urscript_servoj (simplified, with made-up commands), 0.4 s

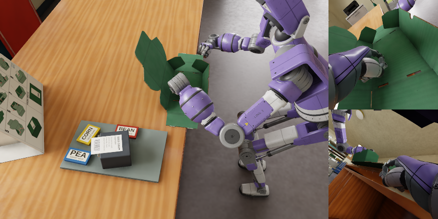R joints 38 37 11 61 136 -96 -105, 435 -311 684, 33 82 -47, 17 43 89, 0, tips 33 78 95, 29 110 122, 5 40 64, -10 37 59. L joints 78 32 -34 99 77 -84 -39, 525 84 754, 1 -6 -100, -17 98 -7, 0, tips 33 -78 95, 29 -110 122, 5 -40 64, -10 -38 59. Torso joints 256. Base. Camera 467 1089 1737, 8 -68 -73, -99 -14 2
right: servoj([0.6608, 0.6541, 0.1851, 1.0729, 2.3732, -1.6753, -1.8265])
right: rq_move(255)
right: set_thumb([0.033, 0.078, 0.095])
right: set_index([0.029, 0.110, 0.122])
right: set_middle([0.005, 0.040, 0.064])
right: set_ring([-0.010, 0.037, 0.059])
left: servoj([1.3628, 0.5657, -0.5872, 1.7311, 1.3519, -1.4612, -0.6734])
left: rq_move(255)
left: set_thumb([0.033, -0.078, 0.095])
left: set_index([0.029, -0.110, 0.122])
left: set_middle([0.005, -0.040, 0.064])
left: set_ring([-0.010, -0.038, 0.059])
set_torso([0.256])
set_base([0.000, 0.000, 0.0000])

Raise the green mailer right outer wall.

right: servoj([0.5796, 0.6383, 0.1931, 1.2705, 2.3562, -1.5493, -1.7606])
right: set_thumb([0.032, 0.078, 0.095])
right: set_ring([-0.010, 0.037, 0.060])
left: servoj([1.3708, 0.5626, -0.6211, 1.7257, 1.3061, -1.4795, -0.6597])
left: set_index([0.026, -0.090, 0.126])
set_torso([0.255])
